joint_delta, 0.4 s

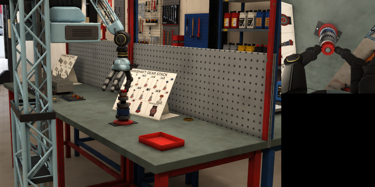R joints -73 62 -37 122 88 32 117, 451 323 198, 0 -1 -100, -88 -48 0, 35, tips 0 -31 176, 30 124 157, 0 28 178, -30 124 157. Torso joints 872. Camera -356 -1657 544, 41 89 -17, 91 -42 1

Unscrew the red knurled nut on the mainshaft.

R506497506502504493184482t500508498i500492507m500487497r500492507
